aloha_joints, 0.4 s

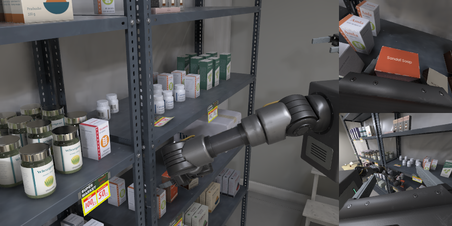R joints 84 38 -25 134 -53 11 -66, 372 -53 663, 8 99 -7, 98 -7 16, 110. L joints 34 64 -72 103 -4 -76 -63, 510 556 76, 54 62 -57, 75 -66 0, 68. Torso joints 888. Camera -750 855 838, 92 -23 -32, -25 -97 -1
[0.593, 1.124, -1.257, 1.793, -0.067, -1.326, -1.107, 0.62, 1.461, 0.665, -0.435, 2.337, -0.925, 0.187, -1.159, 1.00, 0.888]

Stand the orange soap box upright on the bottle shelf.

[0.545, 1.136, -1.145, 1.832, -0.155, -1.346, -1.089, 0.52, 1.461, 0.665, -0.434, 2.338, -0.925, 0.188, -1.158, 1.00, 0.888]
